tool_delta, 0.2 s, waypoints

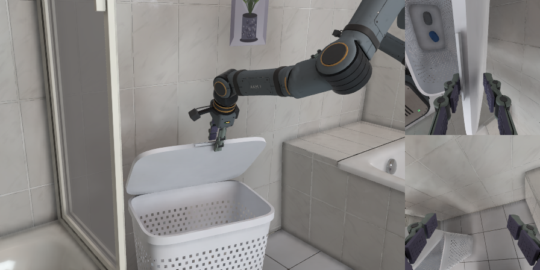R 467 219 1586, -59 68 44, 80 40 44, 106. L 50 387 1157, -11 87 49, -35 -49 80, 36. Camera 1210, 1 30 95, 100 -2 0

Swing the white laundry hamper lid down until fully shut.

R500500500500500500500 L504447513492491500499
